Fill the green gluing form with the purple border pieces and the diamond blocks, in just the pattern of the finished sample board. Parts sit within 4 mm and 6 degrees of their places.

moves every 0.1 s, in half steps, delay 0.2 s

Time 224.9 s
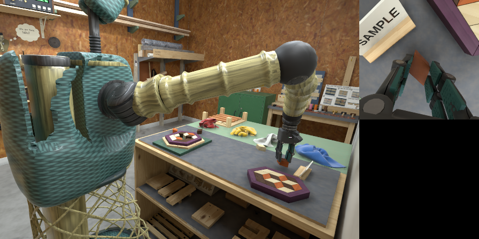C516 R637605483500600500401500514034e576495394

R500500500
hold
hold
hold
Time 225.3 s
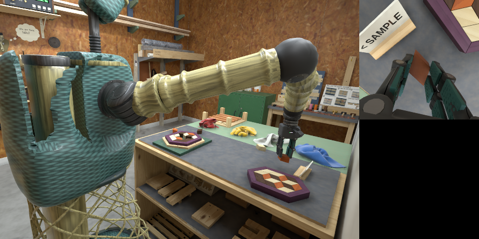C516 R637604483500600500401500514034e576495393

hold
R495490503500498500500
R484480508
R462474523500498500500
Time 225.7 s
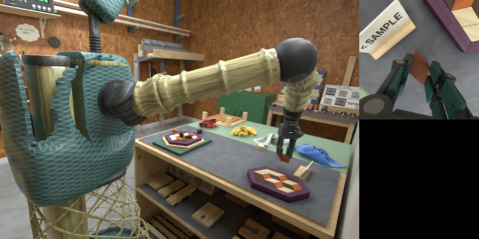C516 R637603483500600500401500514034e576495393

R438478537500496500500
R415486550500492500500e494478512
R398492560500490500500e496478520
R389498565500490500500e498474532
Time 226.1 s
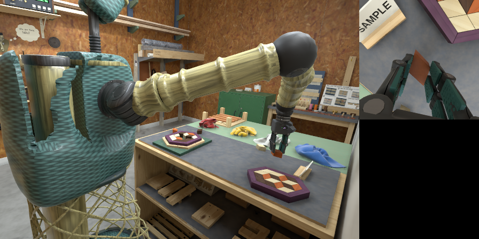C516 R622599492500600500400500509034e574490394

R388500567500488500500e498470543
R388498567501486502500e499472549
R388498567501486502500e499474554
R388500567501486502500e500474560
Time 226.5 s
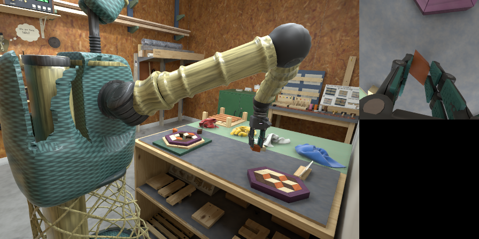C516 R601599505501600500400501501034e574483403

R388500567501486502500e499474567
R388500567501484502500e497474572
R387500565500484500500e494476579
R386498568500486500500e491476587
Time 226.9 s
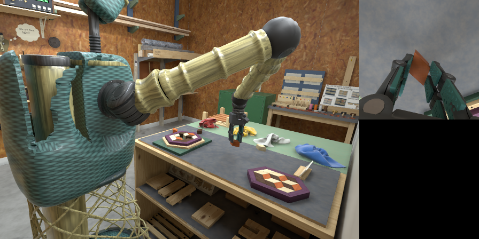C516 R577599519500600500400500490034e573477417

R388500567501486502500e489478588
R388500567501486502500e485478594
R388500567501486502500e483482597
R387500570501488502500e477484600
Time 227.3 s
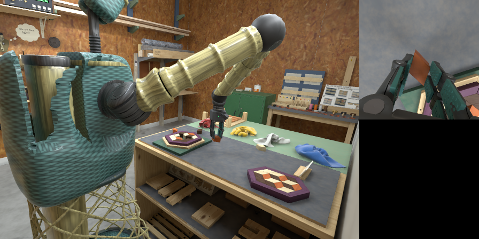C516 R553599533501600499402500480034e570471437

R391500568501490502500e473486600
R398504560501490502500e472490594
R414508552e474496584
R442512537503496501500e482502560
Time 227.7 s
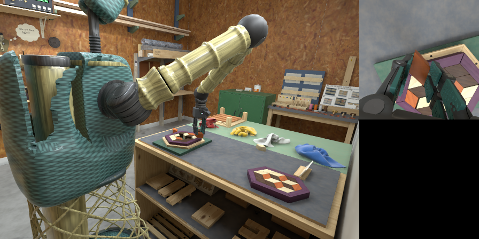C516 R527600548500600499404500471034e564468459

R467514523e491506537
R485510510501498502500
hold
hold
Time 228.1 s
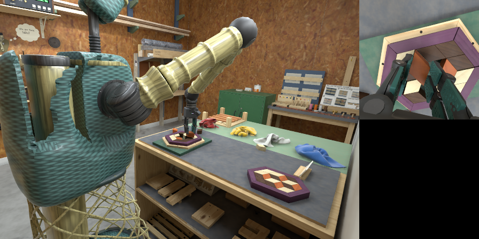C516 R521602553500600500405500470034e562468469

hold
hold
R502500499
hold
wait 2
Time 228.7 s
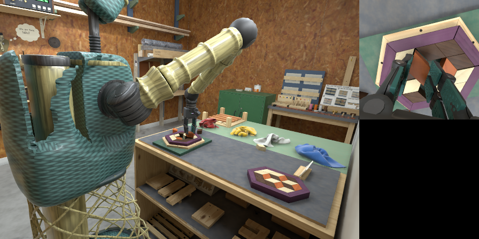C516 R521602553500600500405500470034e562468468

R498500501
R498504501500502500500
R498512501
R498518501
R500514500
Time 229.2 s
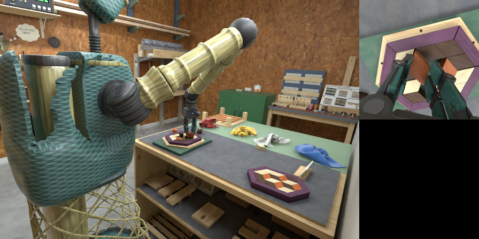C516 R521603553500600500405500470034e562469469

hold
hold
hold
R498510501
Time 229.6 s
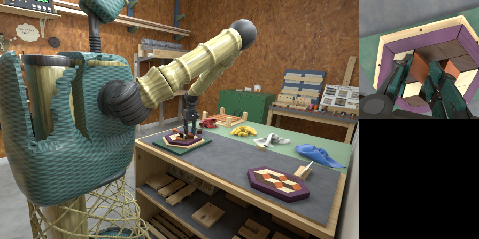C516 R521605553500600500404500470034e562469470

R498520501
R503518501
R506510499
R506504499
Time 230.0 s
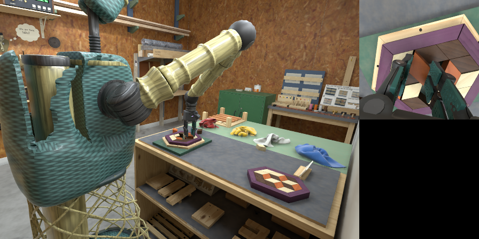C516 R521608553500600500404500470034e562471472

R502502499e504506498
hold
R499502498
R497500499
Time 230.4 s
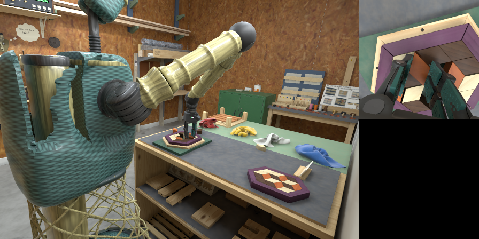C516 R522609553499600500404499470034e563472472

R498500501499500498516
hold
R500498500
hold
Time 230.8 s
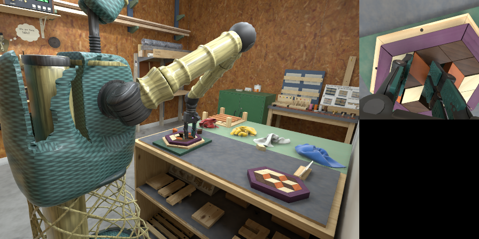C516 R522609553500600500404500470042e562471472

R498498501
R498490501
R498480501
hold
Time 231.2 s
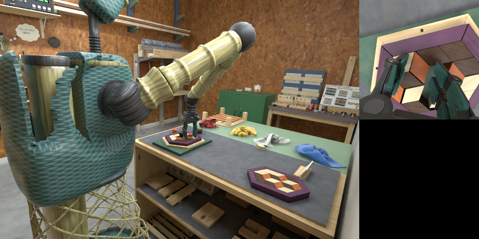C516 R522608553500600500404500470050e562471472

R500494500
R502500499
hold
R499498498500500500504
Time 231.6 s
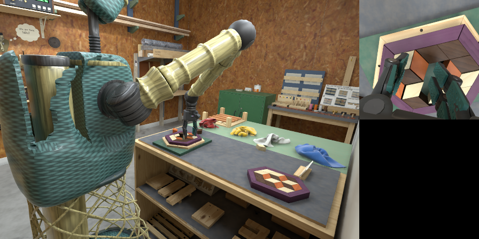C516 R522606553500600500404500470050e562470471

R509494500
R526490499
R557490495500502500500e524512457
R588492489500504500500e532520442
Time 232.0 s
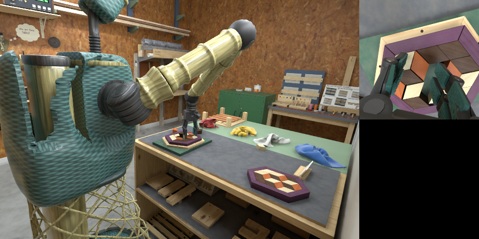C516 R524605553500600500404500470054e562470469

R612496488501506502500e532524438
R624498489500508500500e530526439
R627500487500510500500e529528444
R629500487500510500500e527528449
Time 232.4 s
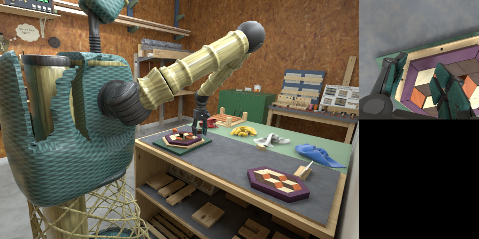C516 R543604550499600500404499474054e569475456

R633498485499510498500e523528456
R631498486499510498500e519528462
R629500487501510497500e518530469
R629500487501510497500e517530476
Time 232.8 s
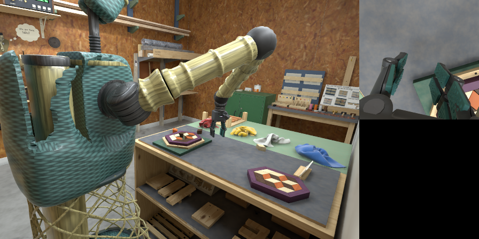C516 R572604547499600500402499481054e575482445

R630498488499510498500e515530484
R630498488500510500500e514532491
R628500489502508499500e513534496
R625500488501508497500e512534503
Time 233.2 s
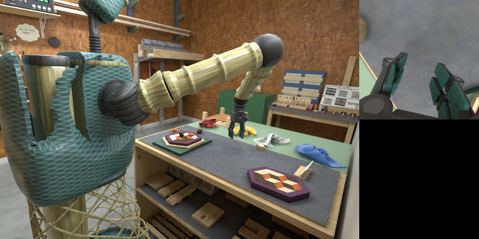C516 R600604544499600500401499488054e578489441

R615504489501508497500e511534510
R599508492e511536514
R565514497499502498500
R535518499499502498500
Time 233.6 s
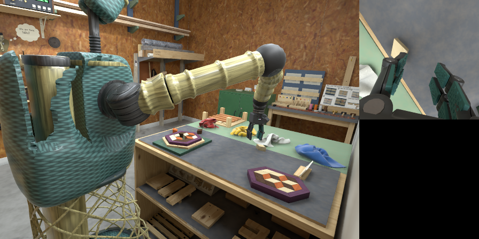C516 R627605541499600500400499494054e581497442

R512512501
hold
hold
R497498504
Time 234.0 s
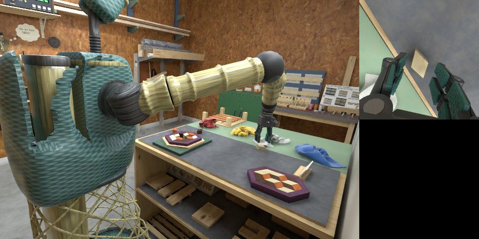C516 R634608540499600500400499495054e582500444

hold
R499504503
R498516501500498500500
R498526501500496500492
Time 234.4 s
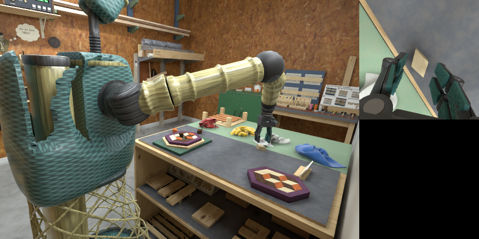C516 R634608540500600500400500495054e582500445

R497532499
R497528499
R498518501
R501508502
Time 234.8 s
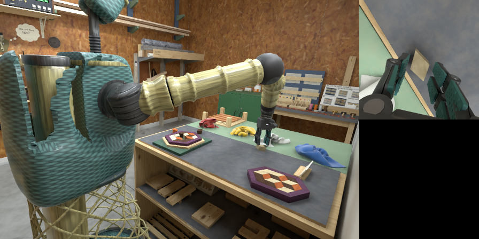C516 R634614540499600500400499493046e582502446

hold
hold
R498498501500498500482
hold
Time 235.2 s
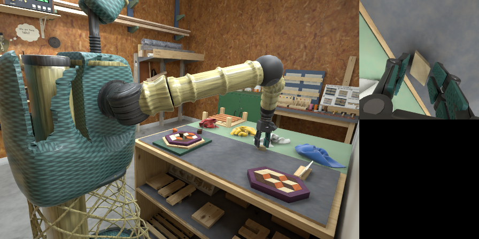C516 R634616540500600500400500493046e582503447

hold
hold
R498496501
R497478499500500500493e498492487
R499458498499500498504e498484486
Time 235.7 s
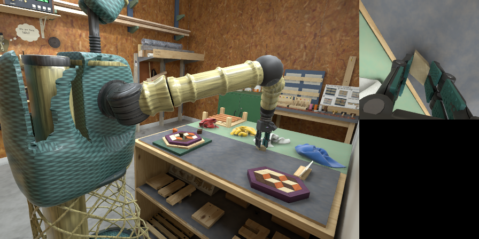C516 R634615540499600500400499492034e582503447

R499442498
R498442501500500500500
R498464501
R500488500
